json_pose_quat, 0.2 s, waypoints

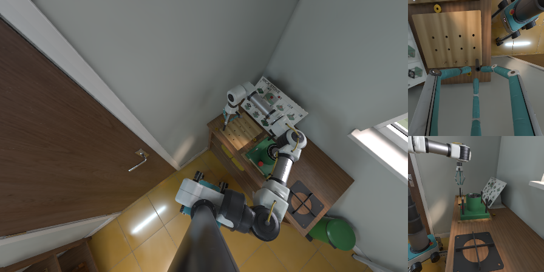R 557 54 192, -1 0 -100, -45 89 0, 29, tips 0 -21 199, 18 10 199, -18 10 199. Base. Camera 36 18 1137, 34 15 -93, 39 -92 0
{"arm": {"position": [0.557, 0.054, 0.192], "rotation": [0.005, 0.230, -0.973, 0.000], "gripper": 0.029, "thumb": [0.000, -0.021, 0.199], "index": [0.018, 0.010, 0.199], "middle": [-0.018, 0.010, 0.199]}, "base": [0.000, 0.000, 0.000]}

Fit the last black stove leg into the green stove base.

{"arm": {"position": [0.558, 0.063, 0.170], "rotation": [0.000, 0.230, -0.973, -0.001], "gripper": 0.028, "thumb": [0.000, -0.020, 0.199]}, "base": [0.000, -0.001, 0.000]}
